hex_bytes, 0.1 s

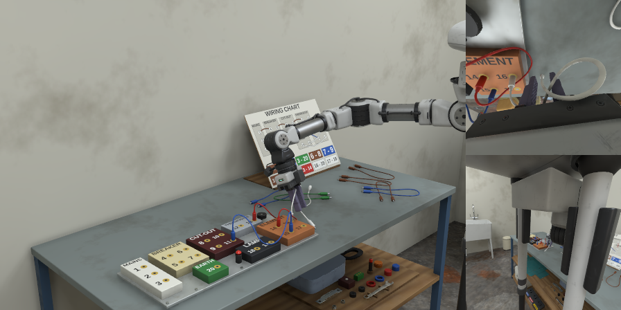R 204 708 1703, 33 92 -21, 52 1 85, 26. Base. Camera 772, -1 30 95, 100 2 0

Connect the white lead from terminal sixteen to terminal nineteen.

79E87879C82881686AC3D800800800
